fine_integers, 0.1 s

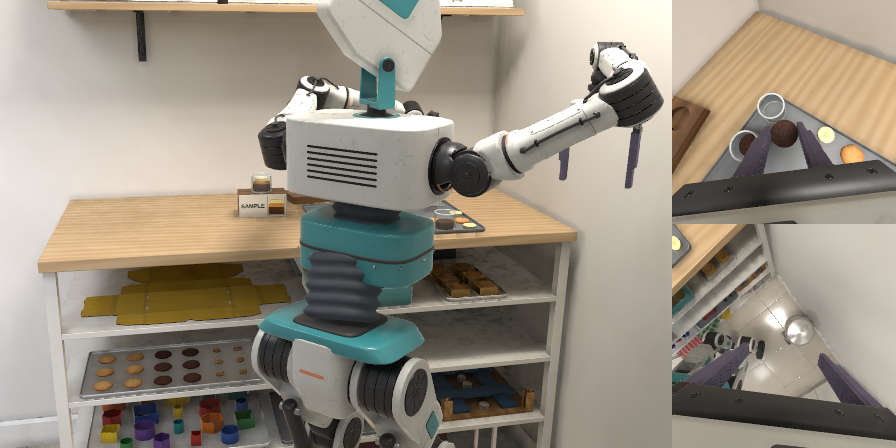R 340 -399 234, 0 0 -100, 0 -100 0, 128. L 688 160 84, 50 -4 -86, -7 -100 0, 48. Base. Camera -1274 -777 560, 81 53 -27, 55 -84 1
33960,-39919,23404,31412,-5,7,12800,68848,15980,8445,30120,-966,8127,4757,0,0,0

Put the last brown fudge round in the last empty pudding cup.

33970,-39918,23393,31416,-5,3,12800,71571,16748,9144,30116,-957,8153,4479,-10,-1,0
